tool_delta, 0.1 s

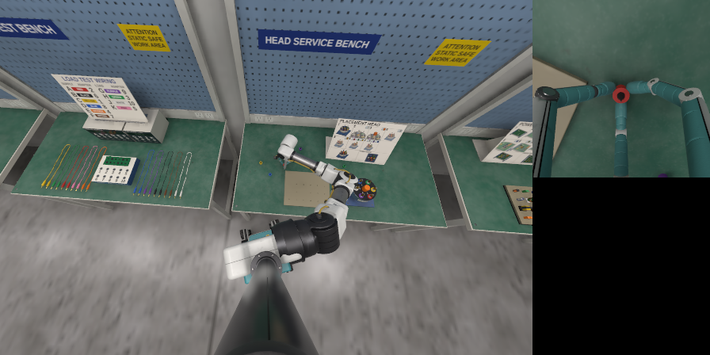R 128 1166 547, 0 100 0, 12 0 99, 15, tips 0 -15 200, 12 7 200, -12 7 199. Base. Camera 1179, 0 93 36, 100 0 0

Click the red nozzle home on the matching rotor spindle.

R500500500500500500485t500508497i491495497m507496497 B500500500
